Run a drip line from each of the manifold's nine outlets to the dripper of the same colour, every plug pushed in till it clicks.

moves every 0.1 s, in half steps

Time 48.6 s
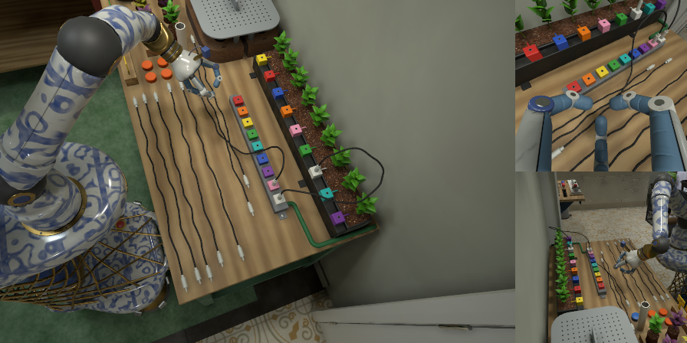C565 R484697410565573479442530424026t500479632i518511633m482511633e440608354

R448522611541526535500e517536527
R453542600539530544500
R464570583539532551500
R480584555534530555500
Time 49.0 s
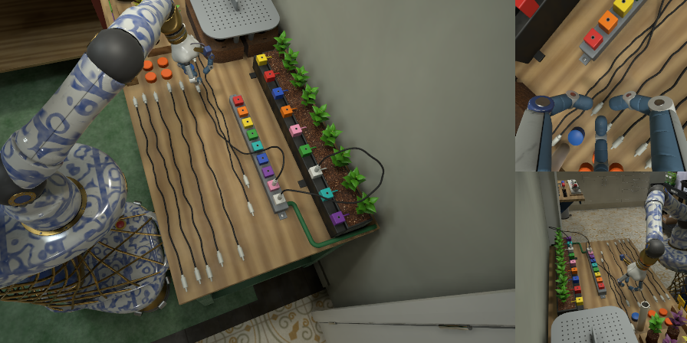C565 R473709430532594491417523449026t500479632i518511633m482511633e446619360

R494582525525528553500
R502566507519522544500
R506548499513516532500
R504528498507510520500
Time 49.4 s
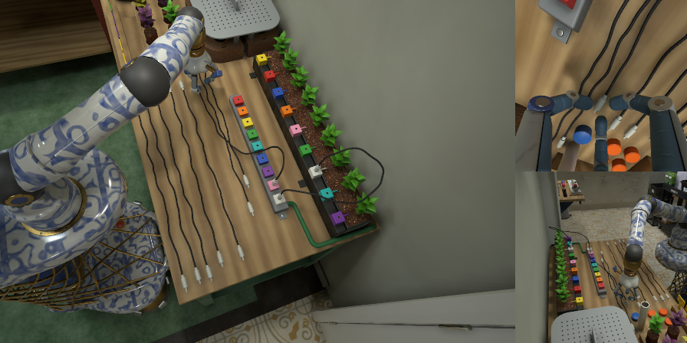C565 R472721433502600499407502464026t500479632i518511633m482511633e457632357

R501512498503502510500
R501504498
hold
hold
hold
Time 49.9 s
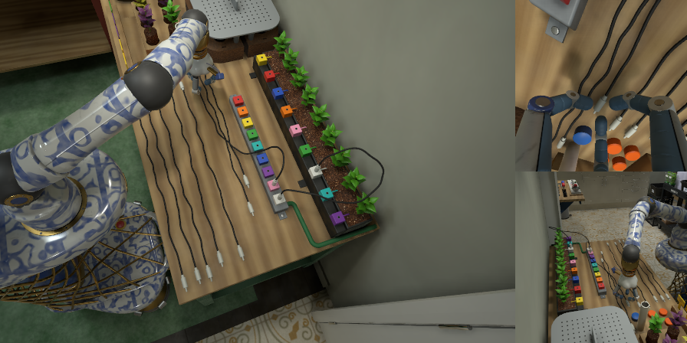C565 R472722433500600500407500464026t500479632i518511633m482511633e458634357

hold
R501504498
hold
R500502497
hold
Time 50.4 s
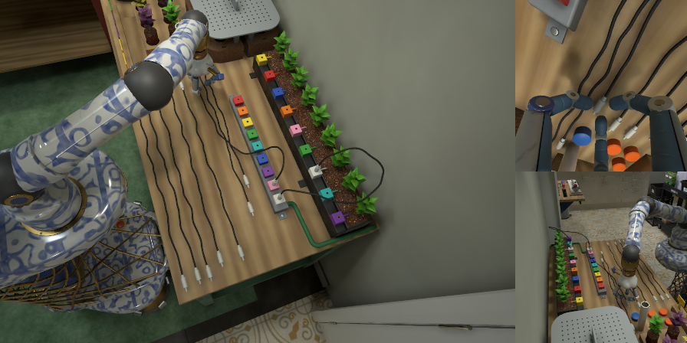C565 R472722432500600500407500464026t500479632i518511633m482511633e458634356

hold
R493514500
R487526498
R488530496
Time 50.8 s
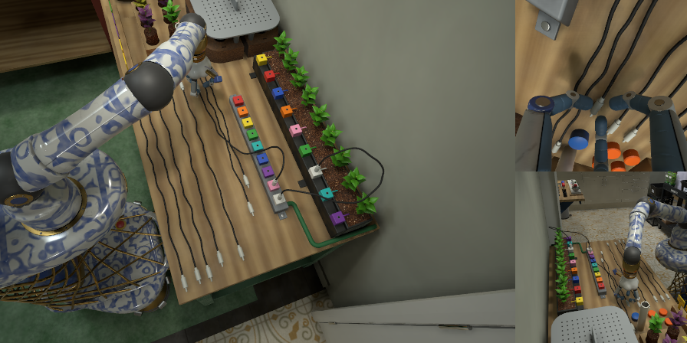C565 R471724432500600500407500464026t500479632i518511633m482511633e458635357

R492528497
R497522498
R498518499
R492512497
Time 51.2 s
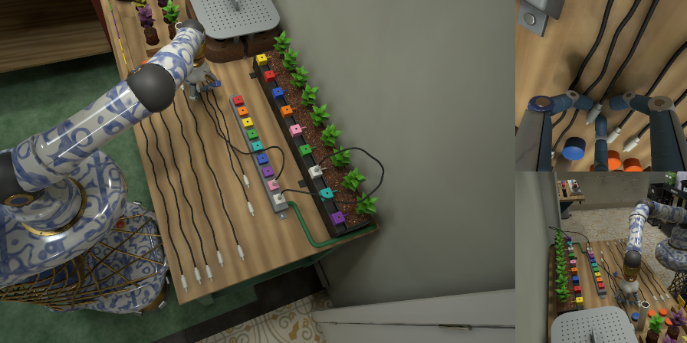C565 R469729432500600500407500464026t500479632i518511633m482511633e459636357

R486508495
R485506494
R485506494
R495506494
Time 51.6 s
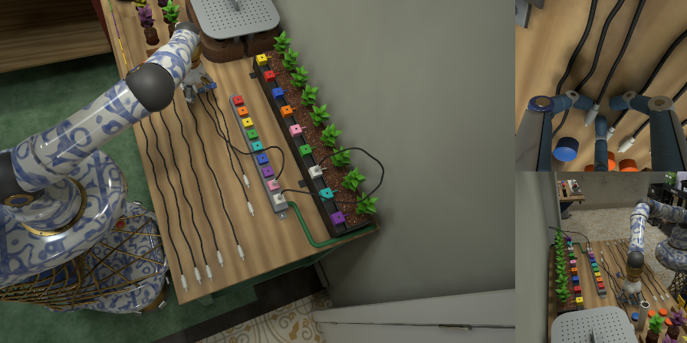C565 R466730430500600500407500464026t500479632i518511633m482511633e459635357

R505508494
hold
Ri501500500
Rt500500501
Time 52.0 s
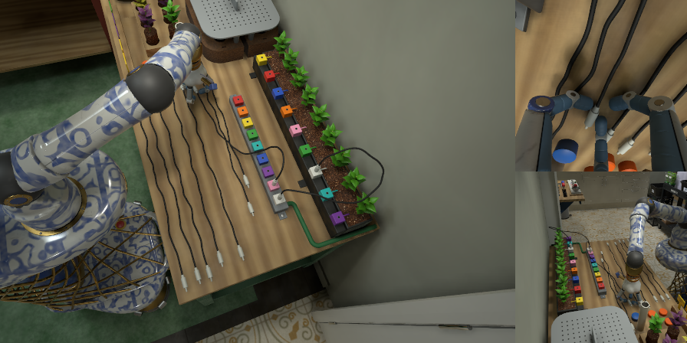C565 R467731430500600500407500464026t500479632i518511632m482511632e459635356

Rm500500501
Rt500502501i498498501m502499501
Rt500504501i496497501m504498501
Rt500505500
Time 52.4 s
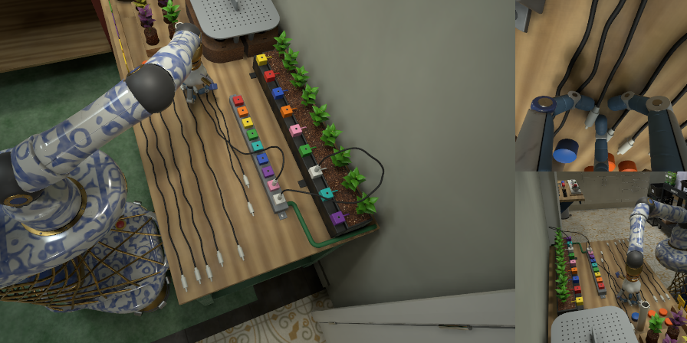C565 R467730430500600500407500464021t500482633i516509633m484510633e459635356

Rt500504500i496497500m504497500
Rt500504500i495497500m504497500
Rt500499500m504497500
R500506500i495498500m504497500
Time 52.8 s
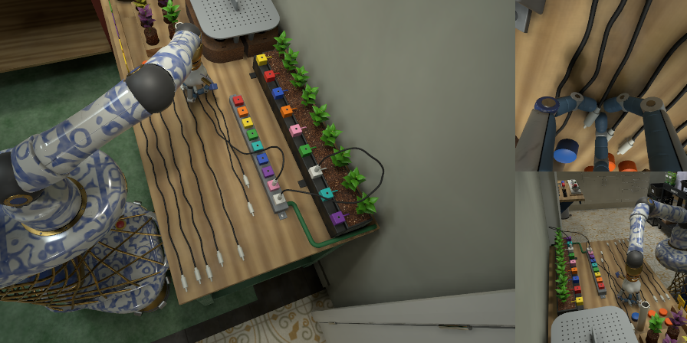C565 R467730430500600500407500464013t500484633i511506633m487508633e459635356

Ri495498500m499500500
Ri496498500m499500500
Ri496497500
Ri496497500
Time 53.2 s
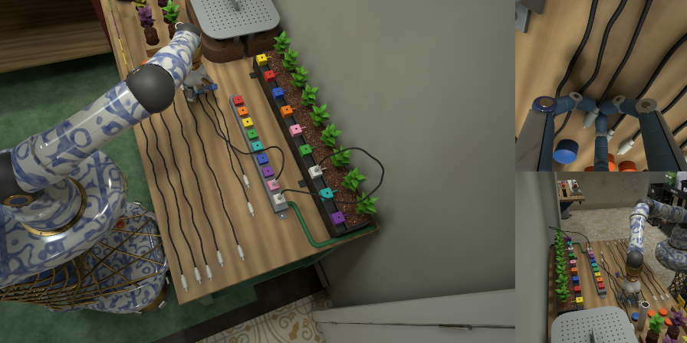C565 R467730430500600500407500464010t500483632i506504632m488507632e459635356

Ri496497500
Ri496497500
Rt500504499i496498497m504497498
Rt500512493i487492487m514492489
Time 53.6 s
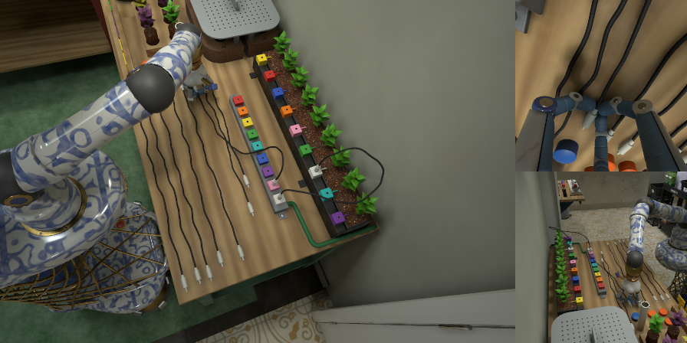C565 R467730430500600500407500464007t500483632i503502632m488507632e459635356

Rt500519487i480488476m522487479
Rt500520485i478486473m523487477
R500494500t500518488i479487477m520488481
R500484500t500514491i482489483m515491486
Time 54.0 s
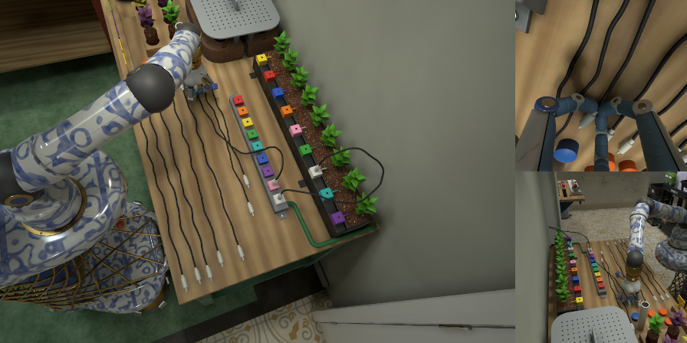C565 R467730430500600500407500464002t500486631i503502631m492505630e459635356

R500466500t500514492i483489484m515491487
R500448500500500497500t500514491i482489483
R500426500500492487500
R497410500496484475500m516490486
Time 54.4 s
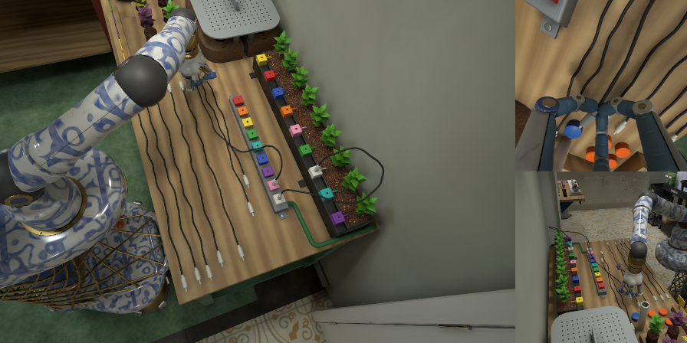C565 R467719430504600500408504462002t500486632i503503632m492505631e456628354

R497398500492478467500e455428497
R500390500490476463500t500515490i481488481m517489484
R514390491489474464500t500517488i479487478m519488481
R531396481486474465500t500519486i477486474m521487478
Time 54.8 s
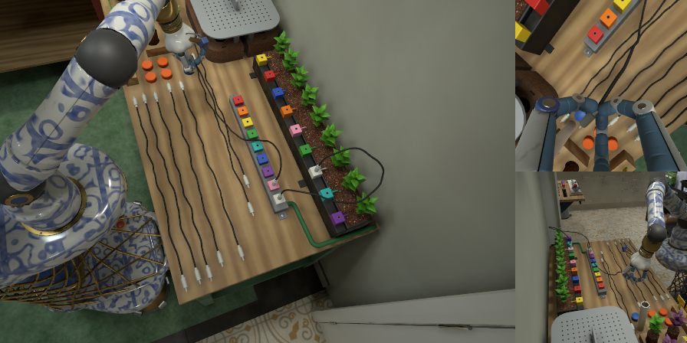C565 R470692428533594497422526443002t500486632i503503632m493505631e446612353

R557416470484476468500t500520485i476485472m522486476
R579436461483476470500
R592456453483478473500
R597466450483478473500
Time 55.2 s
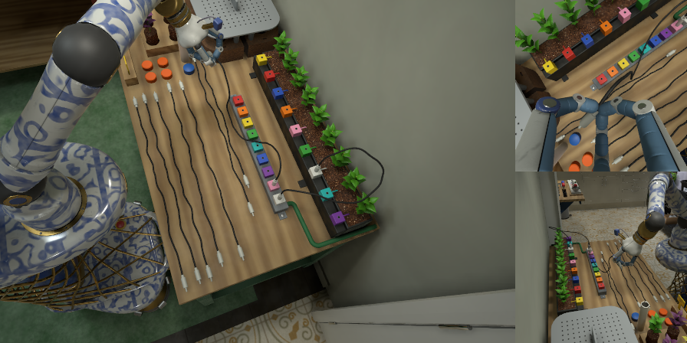C565 R488678419554584494440533427001t500487632i503503632m493505631e442605347

R599472447482478474500
R598472448481478476500t500518487i477486476m520487479
R600472449479480477500t500519485i475485472m522486476
R600472449481480479500e509498467
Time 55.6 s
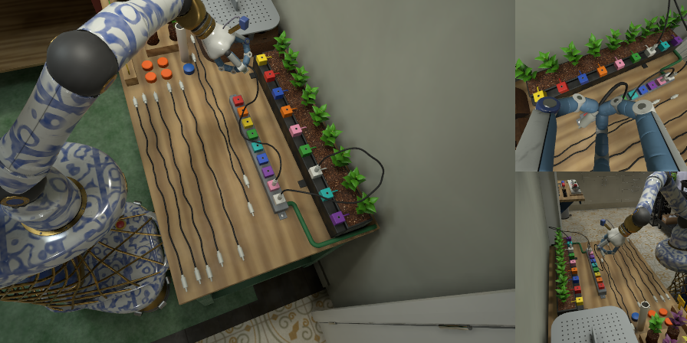C565 R510671408569572492459530414001t500487632i503503632m493505631e442602340

R601474448483480480500t500520485
R599474447481482481500
R598472448480482483500
R601474448482480484500i475484472
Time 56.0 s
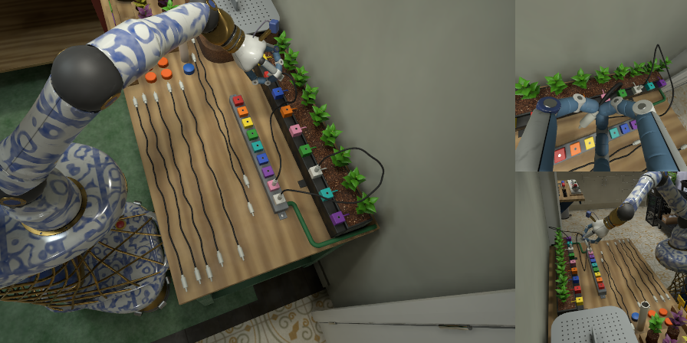C565 R533664397579561493475522406001t500487632i503503632m493506631e445603334

R601480448484480485500
R600494449485482484500
R585534459485482484500i475484471
R565576469485482486500
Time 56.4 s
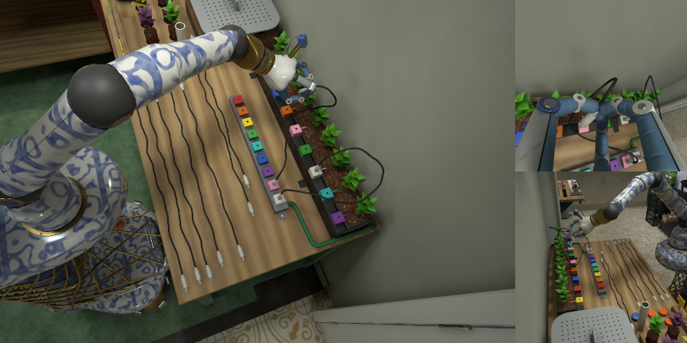C565 R553667387586552497490511401001t500487632i503503632m493505632e451607329

R539604484485482486500e539542494
R518614496486480485500
R507602500489480484500
R502582501490482487500
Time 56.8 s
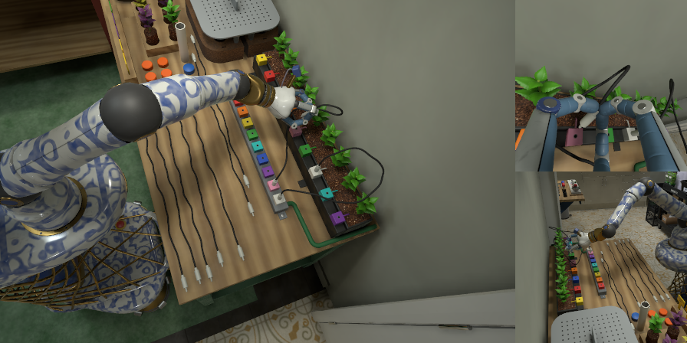C565 R558686386590543504503502400001t500487632i503503632m493505632e459617329

R499558502491484488500t500517488i478486477m519488481
R499540502493486490500t500514490i480487481m516489484
R500522500
hold
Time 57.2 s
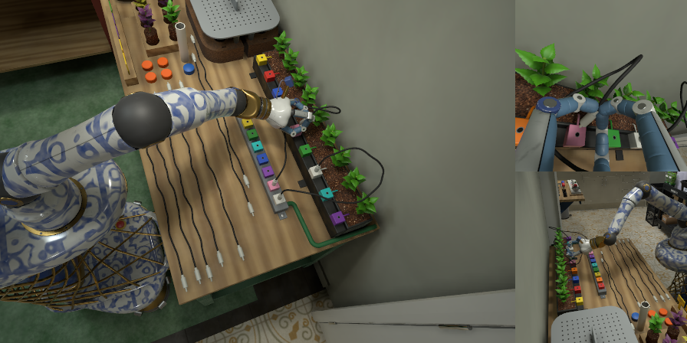C565 R558695386592538510512496401001t500487632i503503632m493505632e462622329

Rt500515490
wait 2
R496506499494498498500
R493510500487494498500
R492512501484494498500
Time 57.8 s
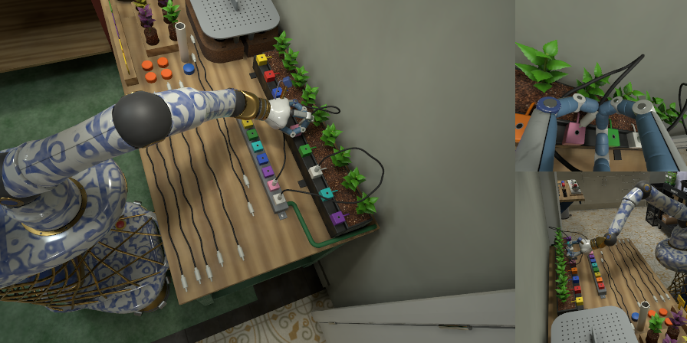C565 R557696386592537510514491401001t500487632i503503633m493505632e462622329

R492512501486494499500
R494512501
R498512499
R500512500
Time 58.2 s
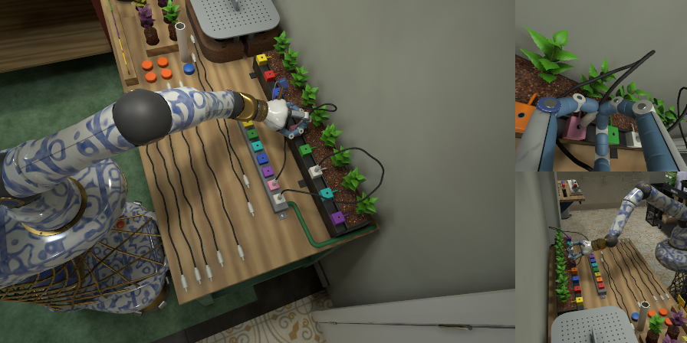C565 R556698386592537510517485403001t500487632i503503633m493505632e462622330

R500510500
R496506499
R490504497
R487502498
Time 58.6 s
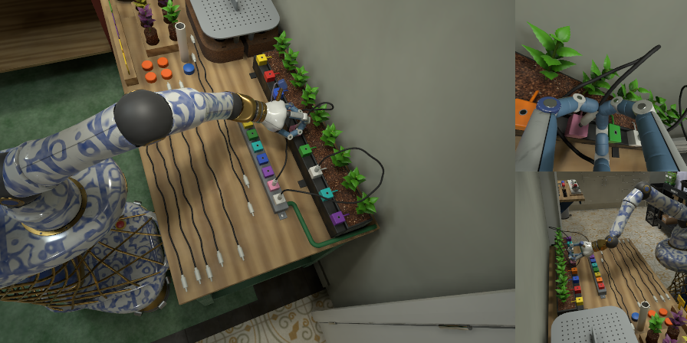C565 R555699386592537510517485403001t500487632i503503633m493505632e462622330

R488504499t500516489i479487479m517489483
R487506500t500518487i477486476m519487480
R488506499t500519485i475485472m521486476
R491504498t500520484i475484471m522486475
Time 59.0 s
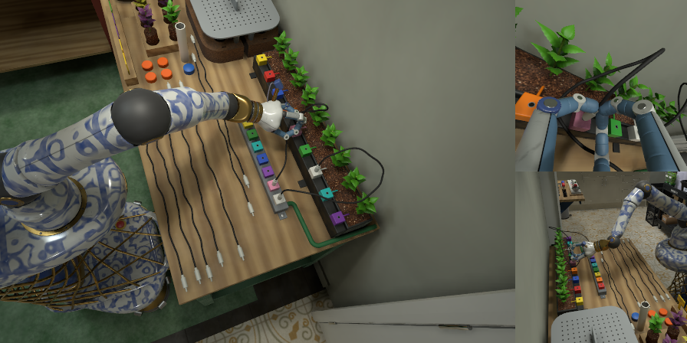C565 R552699386592537510517485403001t500487632i503503632m493505632e462621330

hold
R500504500498500499500
hold
hold
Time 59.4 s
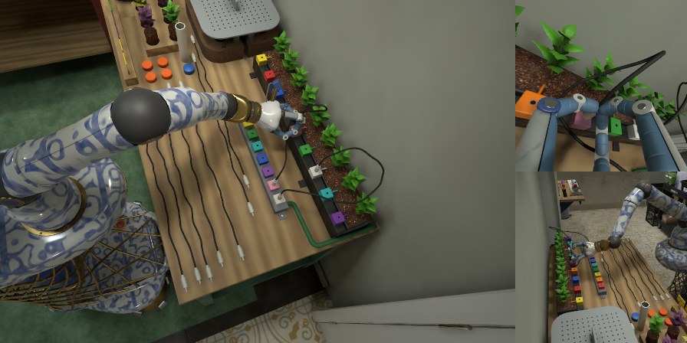C565 R552699386592537510517485403001t500487632i503503632m493505632e462621330

R500510500
R500516500
R500520500i474484471
R500524500
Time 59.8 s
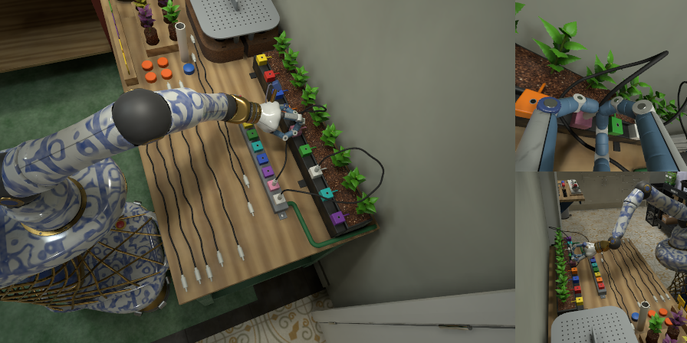C565 R552700386593537510516484403001t500487632i503503632m493505632e462622330

R500524500
R500524500
hold
hold
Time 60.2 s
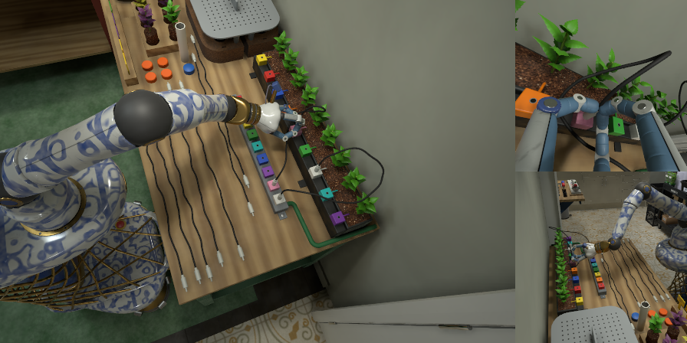C565 R552701386593536510516484403001t500488632i503503632m494506632e463623331

R500516500
R500508500
R500506500
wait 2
R501506498t500518486i477486475m520487478
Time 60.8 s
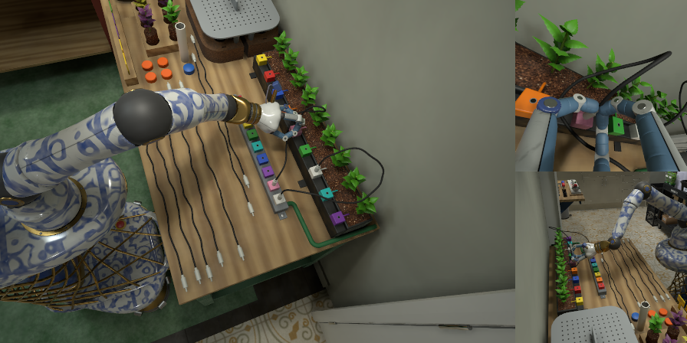C565 R552701386592537510517484403001t500488632i503503632m493505632e462622331

R503504500t500508493i491493488m509493489
R498500499t500496499i508504498m494502498e499494492
R493494500t500492501i515507500m489505501
R482484497t500491502i517508501
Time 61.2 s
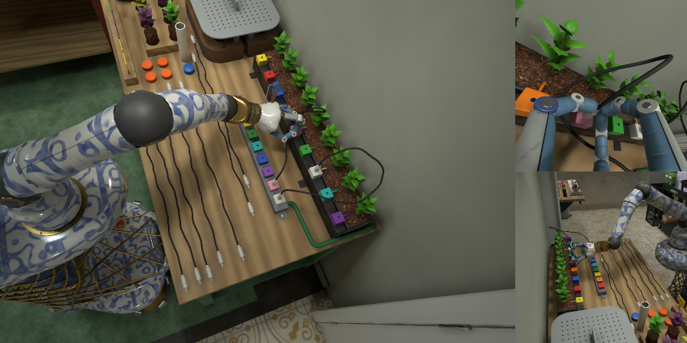C565 R551700386592537510517484403010t500484631i508506630m489507630e462622330

R472476497i514506502
R456470495t500498500i505503501
R440466490500498503500i500500501
R431464479493490512500
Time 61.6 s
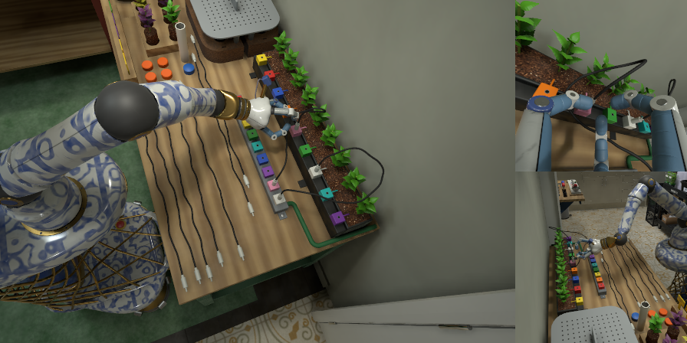C565 R544694385592537510517484403027t500478633i520511632m483510633e457613328

R431468462485478526500m499500500
R439480445479466535500
R447494431474456538500
R459508420470450537500
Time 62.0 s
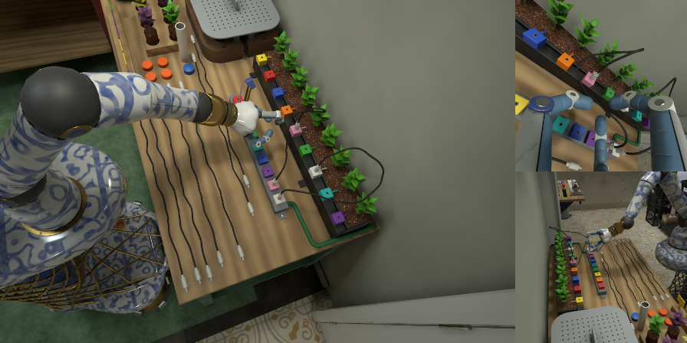C565 R528689374578559524544477413026t500479632i518511633m482510633e440596317

R470518416471448533500
R477522413471446529500
R478524412471446526500
R478524412469446522500
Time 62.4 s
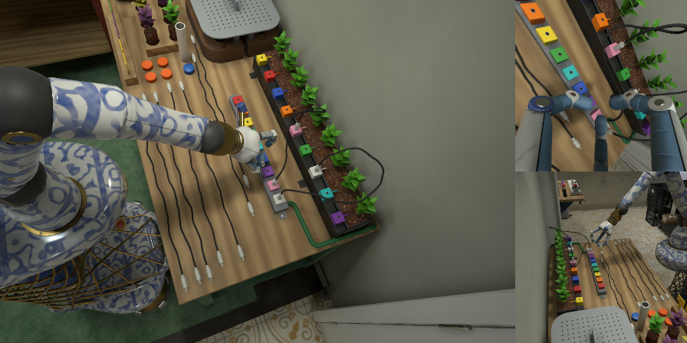C565 R522693356552579534578473443026t500479632i518510633m482510633e433592312

R477528413467446521500
R479536417466446519500
R482546424463446520500
R486562438460444520500
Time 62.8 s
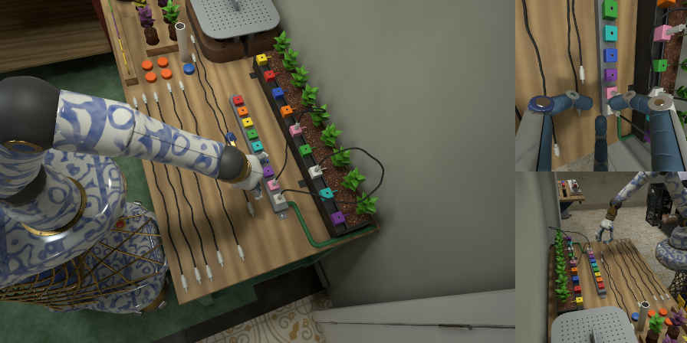C565 R517699341530590530595475480026t500479632i518510633m482510633e437594310

R490574453459444522500
R496578472462450521500
R500574487466458519500
R501558496474468515500
